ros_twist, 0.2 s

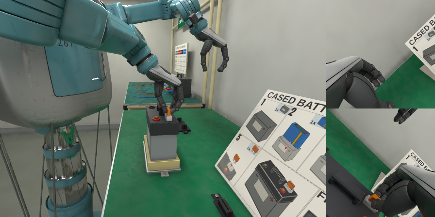R 397 68 199, 3 2 -100, 86 51 3, 3, tips 15 38 124, 21 55 125, 5 56 125. L 507 241 323, 0 0 -100, -88 -47 0, 45, tips 15 -17 124, 21 -77 125, 4 -77 126. Base. Camera 561 -426 345, -33 90 -27, 94 35 2

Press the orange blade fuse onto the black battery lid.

right_twist: {linear: {x: -0.001, y: -0.001, z: 0.036}, angular: {x: 0.00, y: 0.00, z: 0.00}}
right_gripper: {position: 0.000}
right_thumb: {thumb_x: 0.000, thumb_y: 0.000, thumb_z: 0.000}
right_index: {index_x: 0.000, index_y: 0.000, index_z: 0.000}
right_middle: {middle_x: 0.000, middle_y: 0.000, middle_z: 0.000}
left_twist: {linear: {x: 0.000, y: 0.000, z: 0.000}, angular: {x: 0.00, y: 0.00, z: 0.00}}
left_gripper: {position: 0.044}
left_thumb: {thumb_x: 0.000, thumb_y: 0.000, thumb_z: 0.000}
left_index: {index_x: 0.000, index_y: 0.000, index_z: 0.000}
left_middle: {middle_x: 0.000, middle_y: 0.000, middle_z: 0.000}
cmd_vel: {linear: {x: 0.000, y: 0.000}, angular: {z: 0.00}}
